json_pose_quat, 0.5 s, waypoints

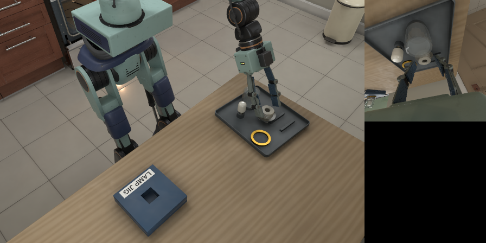R 555 116 57, 53 -7 -85, 13 99 0, 61. Base. Camera 842 -527 729, -47 46 -75, 71 71 -1
{"arm": {"position": [0.555, 0.116, 0.057], "rotation": [0.277, 0.064, 0.959, -0.019], "gripper": 0.061}, "base": [0.000, 0.000, 0.000]}

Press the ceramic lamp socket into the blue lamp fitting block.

{"arm": {"position": [0.561, 0.116, 0.049], "rotation": [0.277, 0.064, 0.958, -0.018]}}
